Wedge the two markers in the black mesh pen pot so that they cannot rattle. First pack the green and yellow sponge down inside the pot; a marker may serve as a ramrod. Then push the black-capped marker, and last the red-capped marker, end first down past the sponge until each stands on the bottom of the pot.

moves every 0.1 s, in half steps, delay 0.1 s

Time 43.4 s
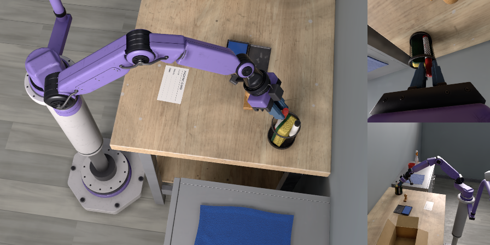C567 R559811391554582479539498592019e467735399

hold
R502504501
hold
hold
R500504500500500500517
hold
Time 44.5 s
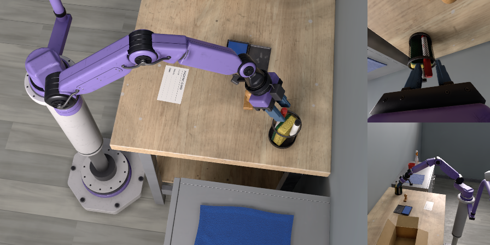C567 R559812391554582479539498592036e468736399

R497486500
R493474502
R488460506498500499500
R476448511498500496540
R459444516495500493540
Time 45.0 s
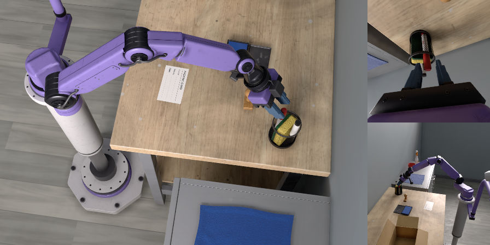C567 R557804392555581478539498592036e463730400

R450448521493500492540
R447458521495500491540
R455468518495502491540
R469480513497502495540
R484490507498500499538e486484504
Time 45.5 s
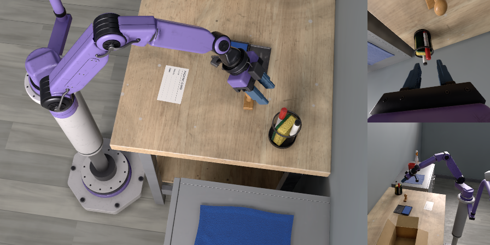C567 R544792398561575474540500592076e449721402

hold
R499500502
R500502500500500500500
hold
hold
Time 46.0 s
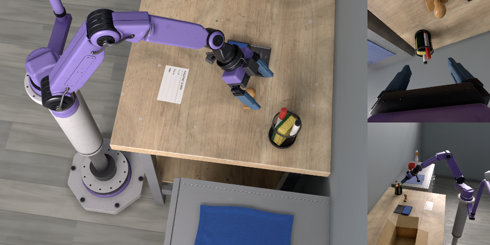C567 R543792398561574474540500592094e448720402

hold
hold
hold
hold
hold
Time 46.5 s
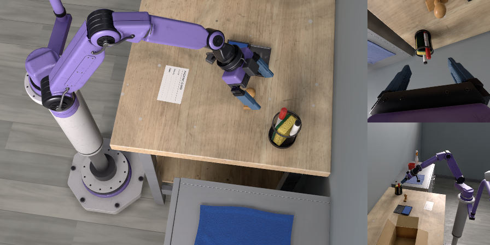C567 R543792398561574474540500592094e448720402

hold
hold
hold
hold
hold
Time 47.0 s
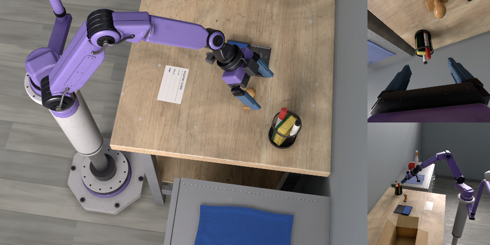C567 R543792398561574474540500592094e448720402

done
